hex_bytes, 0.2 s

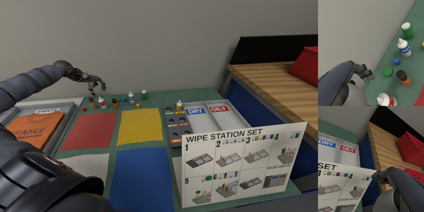R 403 233 111, 0 100 0, 41 0 91, 96, tips 15 -12 123, 21 106 124, 4 106 125, -13 107 122, -28 104 102. L -373 429 573, 0 100 0, -38 0 -92, 55, tips 15 -12 124, 24 -81 126, 6 -82 125, -10 -41 66, -21 -39 60. Base. Head 24 44. Camera 565, 0 69 72, 100 0 0

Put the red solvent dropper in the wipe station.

80080080080080080000080080080080080080080080080080080080080080080078082A9598008008006EA800800800800800800800800800800800800800800800800800800800800
